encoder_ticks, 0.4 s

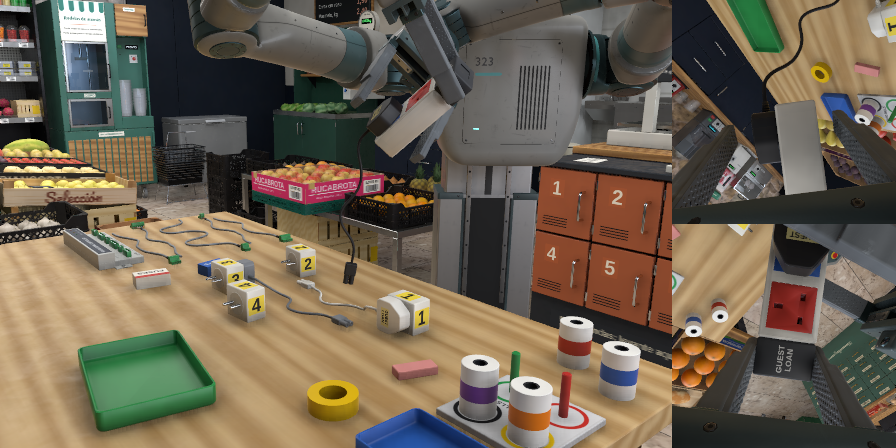R joints 100 43 -76 90 -51 96 162, 564 -170 358, -27 49 -83, -91 16 39, 55. L joints 109 -7 -95 114 -131 83 -23, 533 -251 298, 73 -37 -58, -16 72 -67, 105. Torso joints 713. Camera 1394 -271 364, -97 -6 -23, -6 100 0
3186,2538,1182,3073,1468,3144,3892,55,3284,1964,972,3341,557,2997,1787,105,713

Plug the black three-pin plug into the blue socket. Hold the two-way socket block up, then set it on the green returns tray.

3188,2535,1180,3069,1467,3151,3888,45,3308,1970,1000,3378,591,3023,1794,105,713
